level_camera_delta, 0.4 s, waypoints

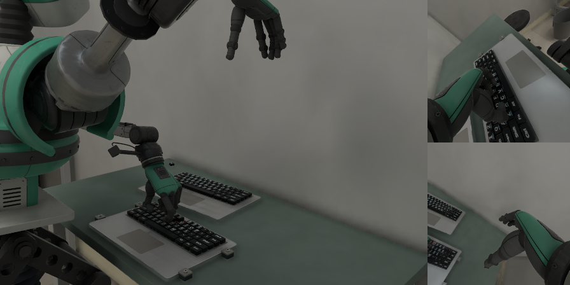R 77 47 890, 0 100 0, 72 0 69, 96, tips 15 -12 123, 21 106 124, 4 106 125, -13 107 122, -28 104 102. L -134 474 979, -9 100 0, -70 -6 72, 29, tips 16 -17 107, 16 -78 108, 7 -43 74, -10 -40 66, -22 -39 59. Base. Camera 500, 1 26 96, 100 -2 0

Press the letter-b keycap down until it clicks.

R500500500 L494515503500499512500t500500500i499500500m500500500r500500500l500500500
